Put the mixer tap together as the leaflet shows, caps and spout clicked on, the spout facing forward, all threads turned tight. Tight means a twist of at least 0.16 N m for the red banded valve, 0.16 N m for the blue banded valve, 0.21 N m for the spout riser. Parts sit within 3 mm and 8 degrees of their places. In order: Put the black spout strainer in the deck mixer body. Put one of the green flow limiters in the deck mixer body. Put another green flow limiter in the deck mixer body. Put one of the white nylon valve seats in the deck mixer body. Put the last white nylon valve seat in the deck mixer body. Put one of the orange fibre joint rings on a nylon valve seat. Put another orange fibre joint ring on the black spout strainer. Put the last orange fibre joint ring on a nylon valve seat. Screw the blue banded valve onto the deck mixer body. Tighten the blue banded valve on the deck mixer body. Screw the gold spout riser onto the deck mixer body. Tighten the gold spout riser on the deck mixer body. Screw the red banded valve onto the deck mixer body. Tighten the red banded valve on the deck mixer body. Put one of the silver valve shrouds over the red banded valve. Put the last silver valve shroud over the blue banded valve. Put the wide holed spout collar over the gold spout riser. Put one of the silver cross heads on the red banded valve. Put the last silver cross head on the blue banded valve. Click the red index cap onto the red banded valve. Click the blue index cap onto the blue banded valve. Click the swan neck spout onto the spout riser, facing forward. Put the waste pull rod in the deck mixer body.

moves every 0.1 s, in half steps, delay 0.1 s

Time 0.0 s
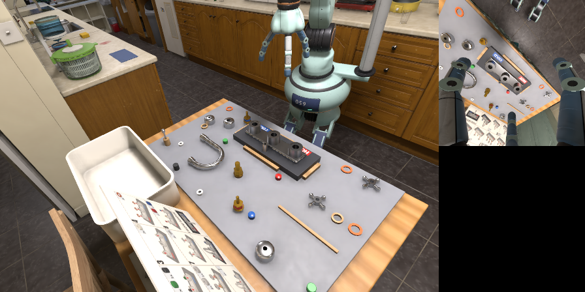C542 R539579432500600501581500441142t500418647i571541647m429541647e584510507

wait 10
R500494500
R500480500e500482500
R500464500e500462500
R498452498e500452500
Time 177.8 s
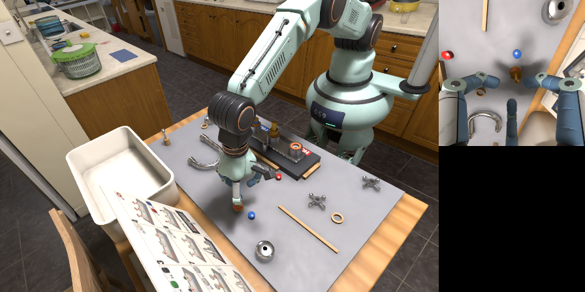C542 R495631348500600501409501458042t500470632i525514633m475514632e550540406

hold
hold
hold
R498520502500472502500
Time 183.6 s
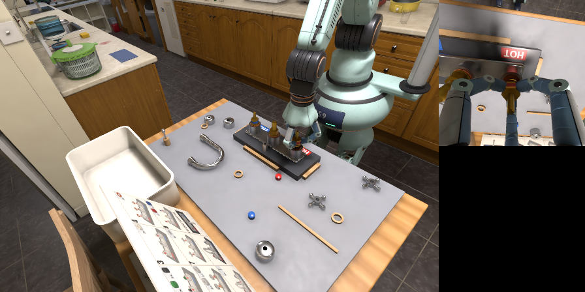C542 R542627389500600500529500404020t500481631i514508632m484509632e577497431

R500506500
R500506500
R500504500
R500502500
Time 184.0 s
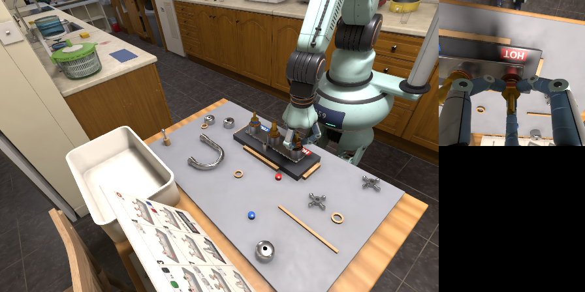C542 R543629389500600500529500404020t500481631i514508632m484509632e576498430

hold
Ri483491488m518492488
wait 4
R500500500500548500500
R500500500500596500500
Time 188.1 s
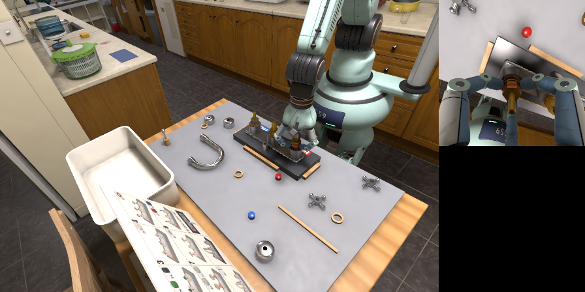C542 R542629389500600500426499567032t500476633i521512633m479512632e576498430

R500500500500388500500
R500500500500388500500
R500500500500388500500
R500500500500388500500
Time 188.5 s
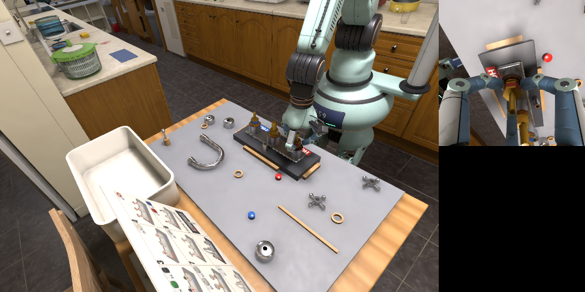C542 R542629389500600500403500476032t500476633i521512633m479512632e576498430

R500500500500388500500
R500500500500388500500
R500500500500388500500
R500500500502388500500
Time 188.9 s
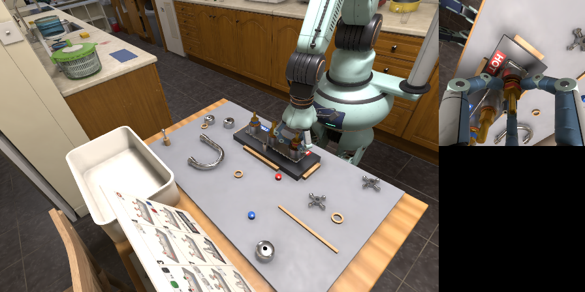C542 R542629389500600500445500417032t500476633i521512633m479512632e576498430

R500500498502386500500
R500500498500388500500
R500500500500388500500
R500500502500388500500
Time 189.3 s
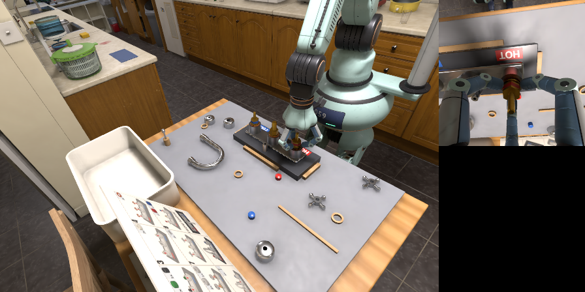C542 R542629389500600500528500404032t500476633i521512633m479512632e576498430

R500500500500388500500
R500500500500386502500
R500500500500390502500
R500500500500388500500
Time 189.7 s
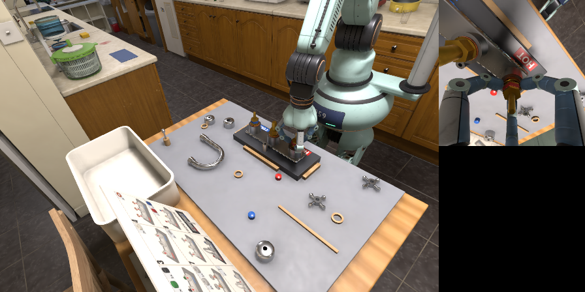C542 R542629389499600500591500458032t500476633i521512633m479512632e576498430

R500500500500396500500
R500500500500436500500
R500500500500478500500
hold
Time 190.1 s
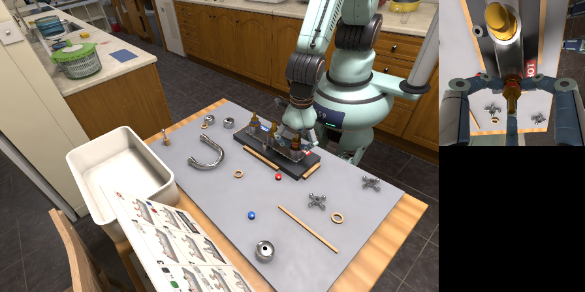C542 R542629389500600500600500507032t500476633i521512633m479512632e576498430

hold
Rt500505500i496498500m504498500
hold
Rt500505500i496498500m504498500
Rt500504500i496497500m504497500
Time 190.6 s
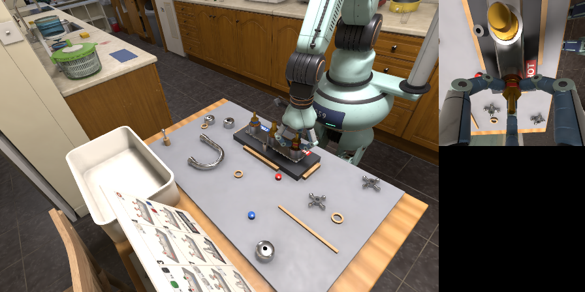C542 R542629389500600500600500507024t500480633i518510633m482511632e576498430

Rt500498500i498499500m504497500
Rt500501498i496498498m503498498
Rt500508494i488493492m511494492
Rt500515490i482490485m517490485
R500500500500508500500t500515491i481489484m519489485
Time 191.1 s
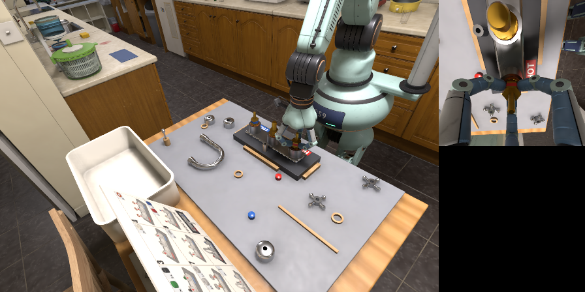C542 R542629389500600500600500507020t500482632i515509632m485509632e576498430

R500498500500548500500
R500498500500592500500m518489485
R500498500500612500500
R500498500500614500500
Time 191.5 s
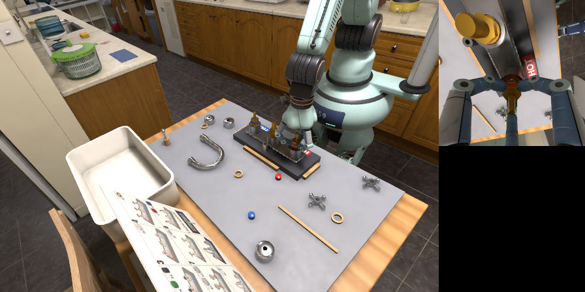C542 R542629389500600500592500461020t500482632i515509632m485509632e576498430

R500498500500614500500
R500498500500616500500
R500498500498614500500
R500498500498612500500
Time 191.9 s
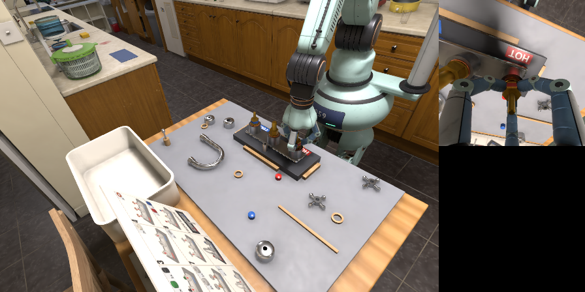C542 R542629389499600501529501404020t500482632i515509632m485509632e576498430

R500498500500614498500
R500498500500614498500
R500498500498616500500
R500498500498614500500
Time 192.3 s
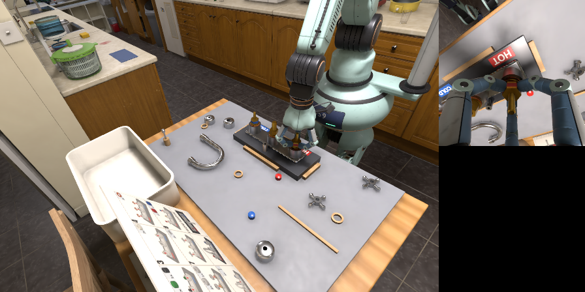C542 R542629389500600501445501416020t500482632i515509632m485509632e576498430

R500498500500612500500
R500498500500614500500
R500498500498616500500
R500498500498614500500
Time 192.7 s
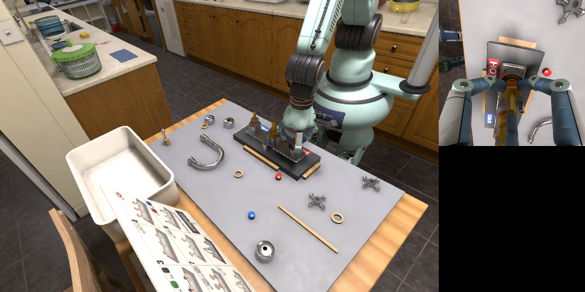C542 R542629389500600500400500499020t500482632i515509632m485509632e576498430

R500498500500614500500
R500498500500614500500
R500498500500614500500
R500498500500614500500
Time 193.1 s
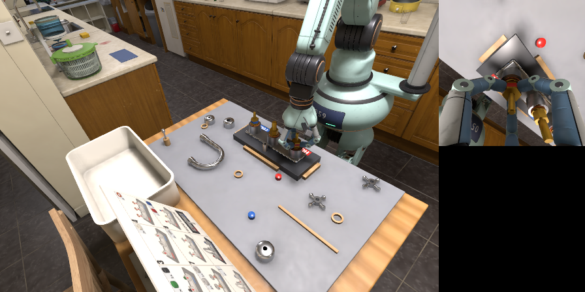C542 R542629389500600500427500568020t500482632i515509632m485509632e576498430

R500498500500614500500
R500498500500614502500
R500498500500614500500
R500500500500608500500
